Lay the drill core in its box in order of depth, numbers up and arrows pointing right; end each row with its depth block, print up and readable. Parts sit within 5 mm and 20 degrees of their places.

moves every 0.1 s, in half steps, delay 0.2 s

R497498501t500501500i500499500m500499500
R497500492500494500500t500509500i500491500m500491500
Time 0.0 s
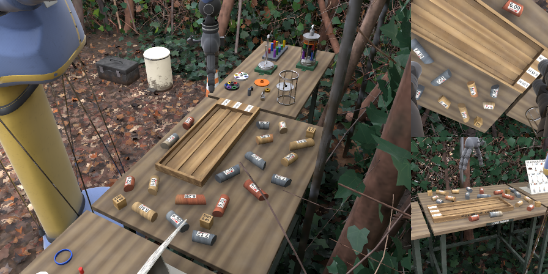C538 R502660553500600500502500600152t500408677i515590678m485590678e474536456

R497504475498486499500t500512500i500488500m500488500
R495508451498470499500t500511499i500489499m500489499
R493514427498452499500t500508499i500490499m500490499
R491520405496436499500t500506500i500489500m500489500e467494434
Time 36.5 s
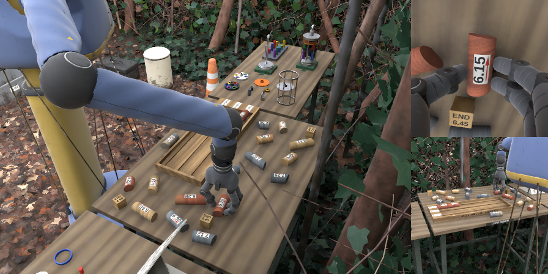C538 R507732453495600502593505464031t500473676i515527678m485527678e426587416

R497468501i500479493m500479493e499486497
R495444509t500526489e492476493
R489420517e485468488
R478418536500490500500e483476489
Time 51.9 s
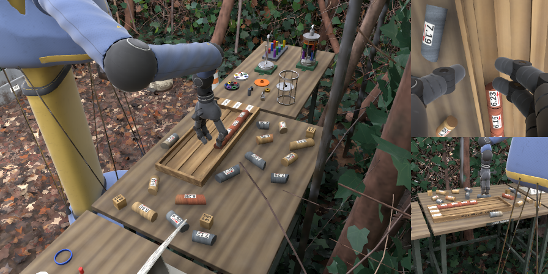C538 R500713517510599492428512568039t500469677i515530678m485530678e452588432

R455500382498552499500
R456502385498552499500
R456510391500552500500
R460516397500550500500
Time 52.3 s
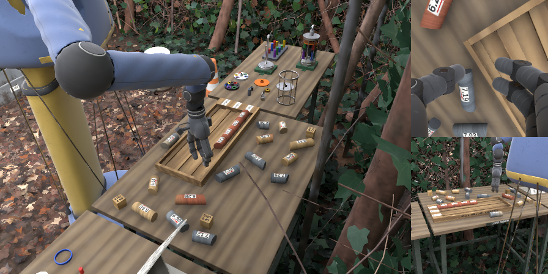C538 R490713491505599489461512591039t500469677i515530678m485530678e431583418

R467524419499540502500
R477530442498528499500
R486532469498514499500
R492526486
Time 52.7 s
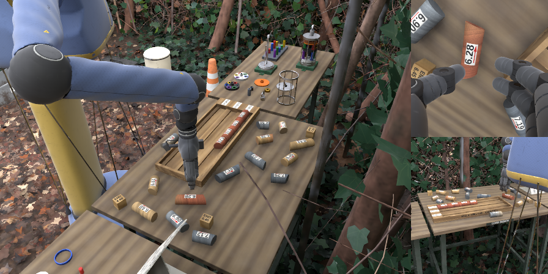C538 R482717469501599488496512599039t500469677i515530678m485530678e414580411

R497512497500500500500
R498500499
hold
hold
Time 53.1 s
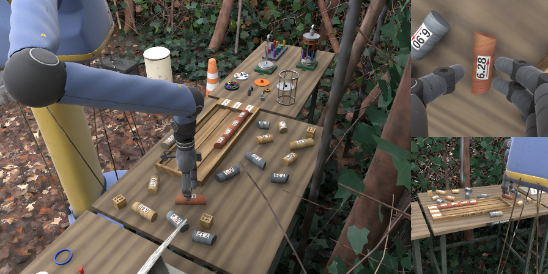C538 R480723464500599488502512599039t500469677i515530678m485530678e412581410

hold
hold
R500498504
Re507498503
R499496502
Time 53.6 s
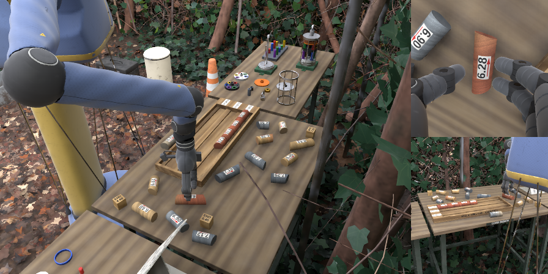C538 R480723464500599488502512599039t500469677i515530678m485530678e411581410

hold
hold
hold
R500506504
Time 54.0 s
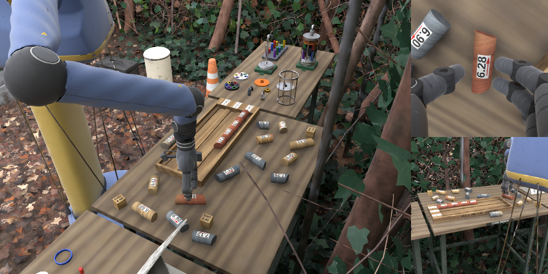C538 R480723464500599488502512599039t500469677i515530678m485530678e412581410

R502518505500502500500
R500528504
R499534504
R499528502
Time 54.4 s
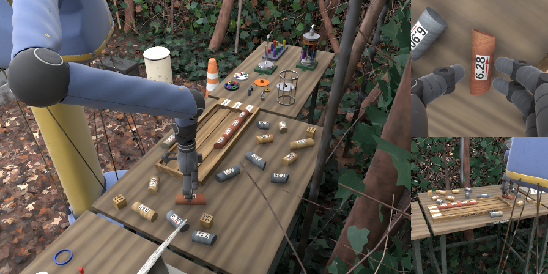C538 R481726464500599488503512599039t500469677i515530678m485530678e413582411

R497516501
R497506503
hold
hold
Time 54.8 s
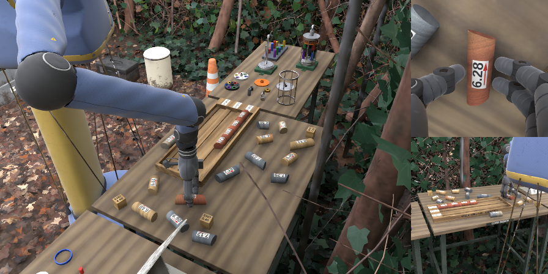C538 R481732464500599488503512599039t500469677i515530678m485530678e415585412

hold
Rt500505500i500495500m500495500
hold
Rt500505500i500495500m500495500
Rt500499500i500499500m500499500
Rt500510497i500492498m500492498
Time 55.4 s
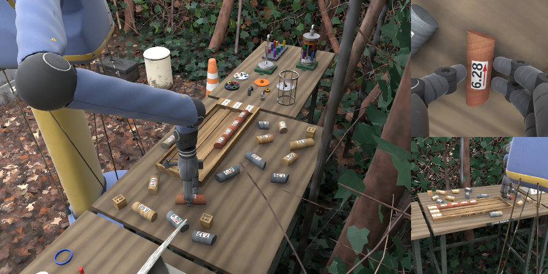C538 R481732464500599488503512599033t500472677i515527678m485527678e415585412

Rt500521493i500484495m500485495
Rt500528488i500478492m500479492
hold
R497486501t500526489i500478492m500478492
R497468501m500479492
R501444509t500525490m500479493
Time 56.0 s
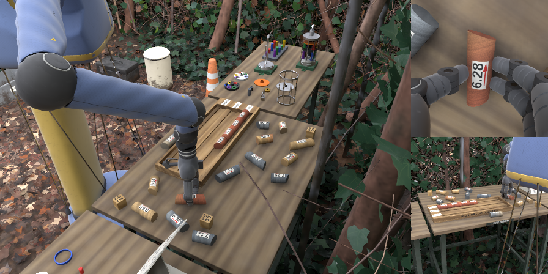C538 R481732464500599488503512599028t500475676i515525678m485525678e415585412

R504418519500498500500
R513412545500486500500e514476503
R524428584499466502500e551488517
R535452612497448501500t500524490i500480493m500480493e577506529
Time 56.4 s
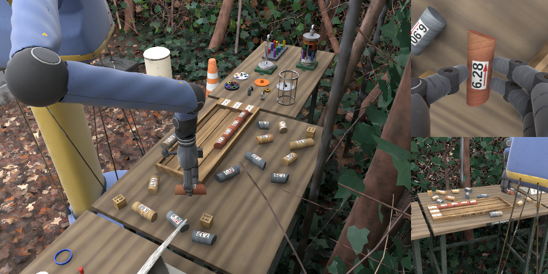C538 R481719467501599488501512599028t500475676i515525678m485525678e413581410

R536476620497436501500e586520539
R537488623500430500500e586518543
R536496625500428500500m500481493
R535506618500428500500
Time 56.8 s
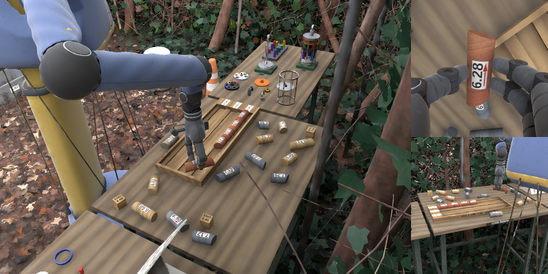C538 R489710490505599488461513591028t500475676i515525678m485525678e428581416

R532518613500430500500
R527528593500444500500
R519538567500464500500e545528539
R510540540502482501500e525522524
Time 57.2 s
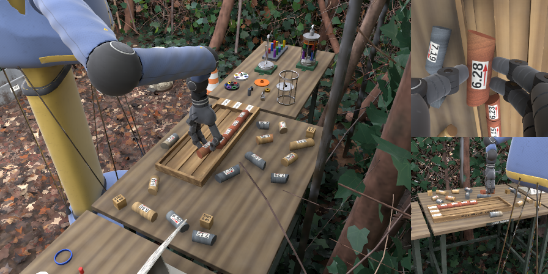C538 R497713516510599492420513558028t500475676i515525678m485525678e447587428

R503534520503494499500
R496520505
R496506499
hold
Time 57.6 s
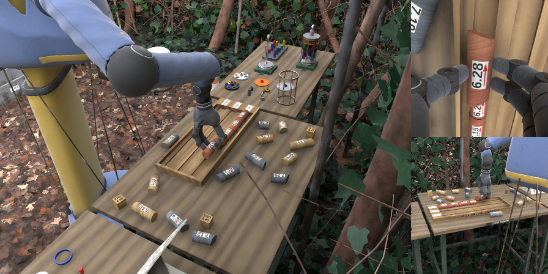C538 R499722523510599494413512548028t500475676i515525678m485525678e455593435

hold
hold
R500508506
R503522510
R503524510
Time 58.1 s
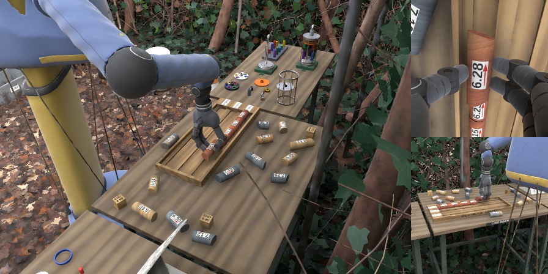C538 R499723523511599494413512548028t500475676i515525678m485525678e454593435

R501516509
R500508506
R500502506
hold
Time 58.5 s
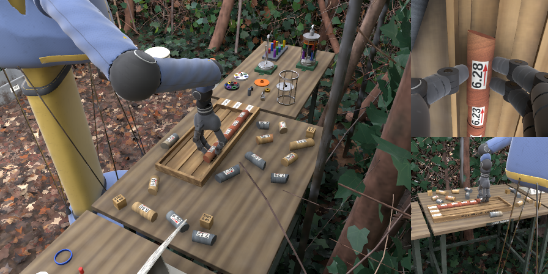C538 R500728524511599494413512549028t500475676i515525678m485525678e456597437

hold
R499496502
hold
Rt500518493i500485495m500485495
R497496503t500506498i500495498m500495498
Rt500499500i500501500m500501500
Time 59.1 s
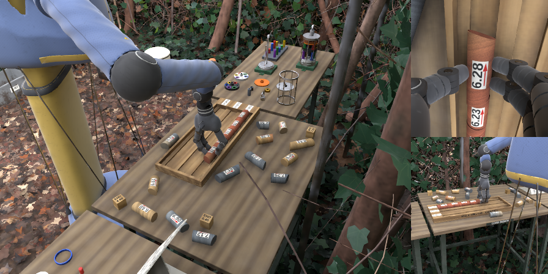C538 R501729525511599494413512548028t500474676i515525678m485525678e456597437

R497496503t500498500i500502500m500502500
R497492503t500497500i500503500m500503500
R497478503t500497500i500503500m500503500
R501462503i500503500m500503500
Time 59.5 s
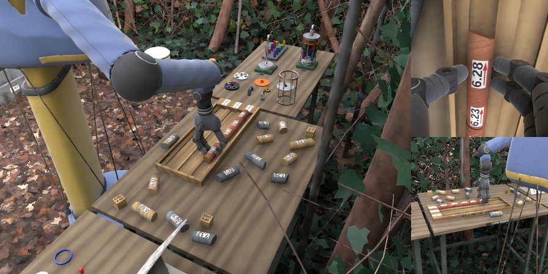C538 R500729525511599494413512548032t500472676i515527678m485527678e456597438

R518446509498504499500t500498500
R542436520500508500500e530470518
R573442534499520502500e552474537
R594460544499532502500e568484558
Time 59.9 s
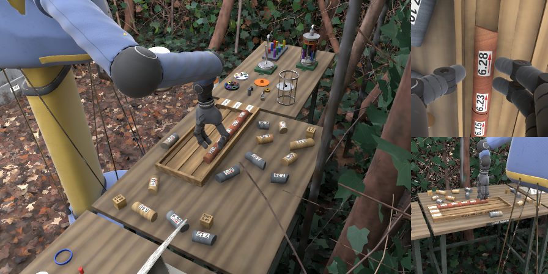C538 R503720526511599494414513550038t500469676i515530678m485530678e457594437

R608478549500540500500
R609488550498544499500e577490580
R608496547498546499500e585468592
R608500547498546499500e580464594
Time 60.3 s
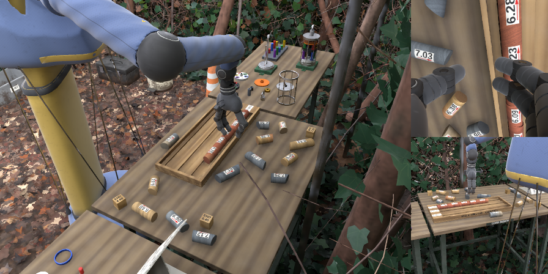C538 R524713535508599492429512570039t500469676i515530678m485530678e471590449

R601506545501546498500e563488588
R588516540501544498500e547516580
R570526531499538497500
R550534521499528497500
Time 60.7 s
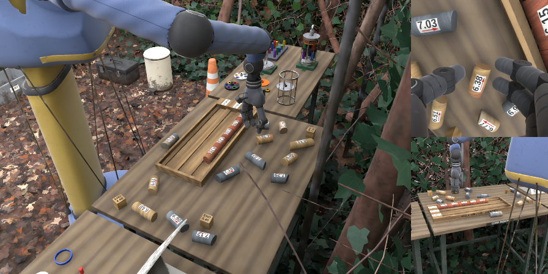C538 R547714545505599489458512590039t500469676i515530678m485530678e487585469

R524532511499514497500
R507524505501506498500
R499512502
hold
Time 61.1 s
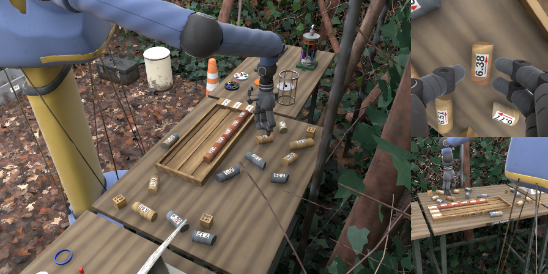C538 R557722549503599488475512596039t500469676i515530678m485530678e493590481

hold
hold
hold
hold
hold
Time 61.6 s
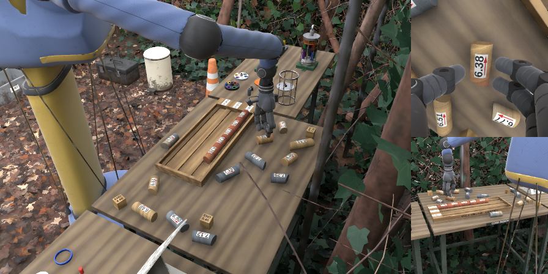C538 R557723549503599489475512596039t500469676i515530678m485530678e493592482

R496496500
hold
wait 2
R500508500
R503518499
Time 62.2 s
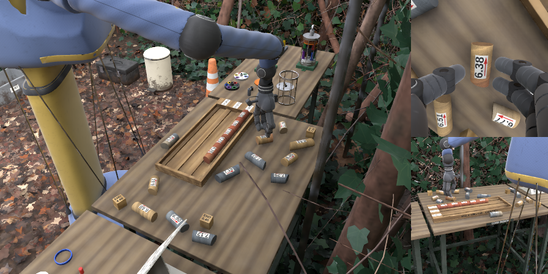C538 R557723549503599489475512596039t500469676i515530678m485530678e493592481

R502528501
R500532500
R497528501
R497518503
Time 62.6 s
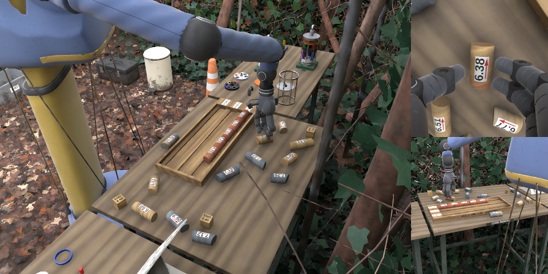C538 R558727548503599489475512596039t500469676i515530678m485530678e493594482

R499506504
hold
hold
R497496501
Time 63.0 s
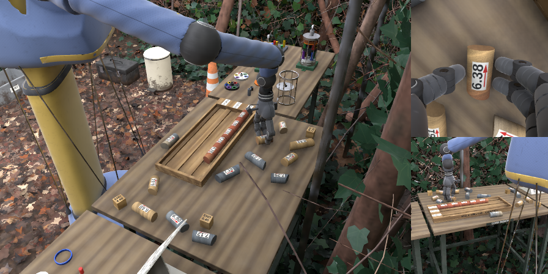C538 R558732549503599489475512596039t500469676i515530678m485530678e493597484

Rt500504500i500495500m500496500
Ri500494500m500495500
Rt500504500m500495500
Rt500501500i500499500m500495500
Rt500505499i500495499m500496499
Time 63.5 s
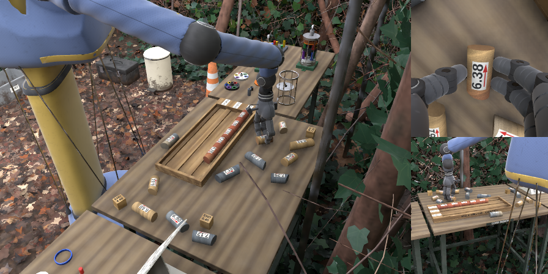C538 R558732549503599489475512596033t500472676i515526679m485527678e493597484

Rt500516495i500487496m500489496
Rt500526490i500480493m500482493
Rt500527488i500479492m500480492
R497494501t500527489i500478492m500479493
R497480501t500526489
R497460501
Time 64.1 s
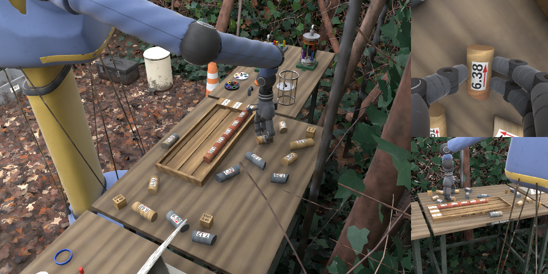C538 R558732549503599489475512596028t500474676i515525678m485525678e493597484

R492434499e503464486
R479420492500498500500e496454471
R451420471498492499500e479456443
R422438451499484502500e463460422
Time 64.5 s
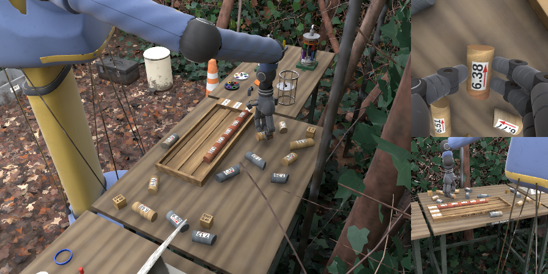C538 R557724548503599489475512596028t500474676i515525678m485525678e493593481

R406458439499474502500e459440416
R397476438499466502500e451448415
R396486437499462502500e439472413
R394494436499460502500t500525490i500479493m500480493e429488411
